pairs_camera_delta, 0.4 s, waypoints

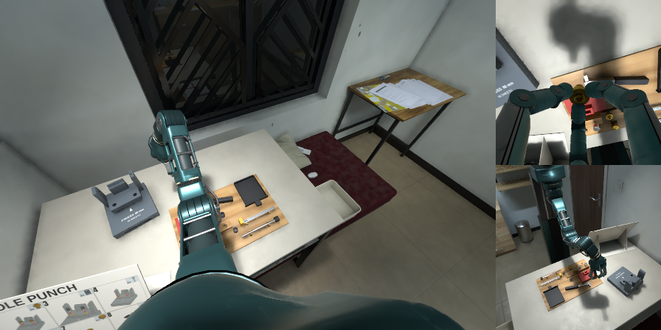R -272 14 741, 3 65 76, 94 25 -25, 18, tips 0 -17 153, 16 9 153, -15 9 152. Base. Head -26 50. Camera 767, 0 -64 -77

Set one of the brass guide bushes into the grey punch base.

position x=-4 y=+55 z=+63 grip=-15 thumb thumb_x=+1 thumb_y=+9 thumb_z=-4 index index_x=-14 index_y=-10 index_z=-8 middle middle_x=+11 middle_y=-3 middle_z=-5 | base forward=+0 left=+0 turn_left=+0.0
